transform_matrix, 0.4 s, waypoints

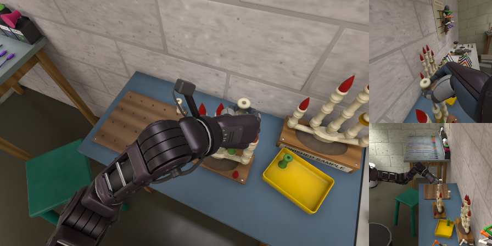R 512 -560 295, 77 -28 -58, -34 -94 0, 5, tips 13 26 104, 14 50 105, 6 37 54, -8 33 49, -18 34 44. Base. Camera 270 -460 672, 51 4 -86, -6 -100 -8
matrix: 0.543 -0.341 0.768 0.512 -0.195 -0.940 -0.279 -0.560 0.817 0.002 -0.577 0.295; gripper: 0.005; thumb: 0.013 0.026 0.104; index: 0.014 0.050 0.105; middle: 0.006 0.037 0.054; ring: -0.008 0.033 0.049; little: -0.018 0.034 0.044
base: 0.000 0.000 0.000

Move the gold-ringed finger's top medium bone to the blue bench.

matrix: 0.542 -0.341 0.768 0.492 -0.195 -0.940 -0.280 -0.548 0.817 0.002 -0.576 0.293; gripper: 0.000; thumb: 0.014 0.038 0.101; index: 0.015 0.039 0.102; middle: 0.006 0.038 0.052; ring: -0.008 0.034 0.048; little: -0.018 0.035 0.043
